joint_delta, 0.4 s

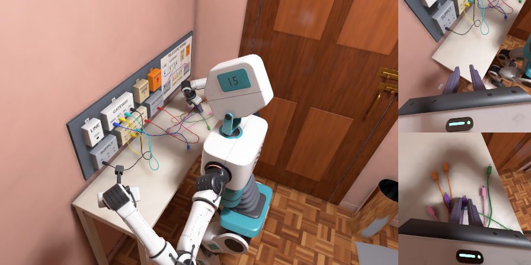R joints 110 60 -123 94 -98 99 144, 425 -493 20, -20 -46 -87, -92 39 0, 18. L joints 137 103 -93 109 -61 104 -30, 330 419 234, 38 -45 -81, -77 -64 0, 31. Torso joints 247. Base. Camera -147 877 1117, 29 -70 -66, -90 -43 6

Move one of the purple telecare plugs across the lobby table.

R501501500504498499498482
